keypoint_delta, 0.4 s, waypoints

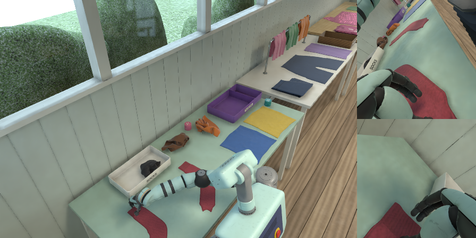R -294 1235 869, -4 100 3, -75 -5 65, 36, tips 13 15 105, 18 63 106, 3 64 105. L -170 1235 582, 2 100 4, -26 5 -96, 35, tips 13 -15 104, 18 -63 105, 4 -63 105. Base. Camera 1267, -3 59 80, 100 5 0

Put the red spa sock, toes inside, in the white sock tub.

R500516499503501497497500503t500500500i500500500m500500500 L500517500497500495500500504t500500500i500500500m500500500
